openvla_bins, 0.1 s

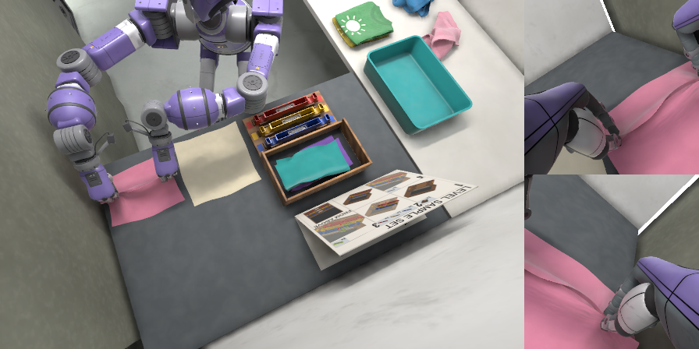R -472 65 885, -11 36 92, 37 88 -30, 0, tips 14 38 125, 17 52 126, 6 45 62, -10 43 56. L -320 -2 915, -17 34 92, -28 -92 29, 0, tips 18 -47 122, 20 -61 124, 7 -45 63, -10 -43 56. Base. Camera 933, 4 -32 -95

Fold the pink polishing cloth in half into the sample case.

128 126 122 128 128 128 1 128 128 128 128 128 128 128 128 128 128 128 128 128 126 122 128 128 128 0 128 128 128 128 128 128 128 128 128 128 128 128 128 128 128
